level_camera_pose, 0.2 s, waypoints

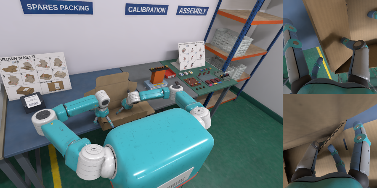R -18 856 881, -30 85 43, 74 50 -45, 0, tips 0 -10 124, 76 0 122, 0 1 120, -76 0 122. L -152 815 703, -7 99 14, 53 -8 84, 69, tips 0 44 123, 96 0 109, 0 -38 123, -96 0 108. Base. Camera 1663, 9 63 78, 99 -14 0
R495714470470585543574550455000t500500500i500500500m500500500r500500500 L462704426493599514553492584069t500500500i500500500m500500500r500500500 B500500500

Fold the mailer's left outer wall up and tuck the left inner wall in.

R496717471470585543574549454000t500531477i501500500m500470470 L463707429488596526561486578056t500494499i499500501m500510498r503500502
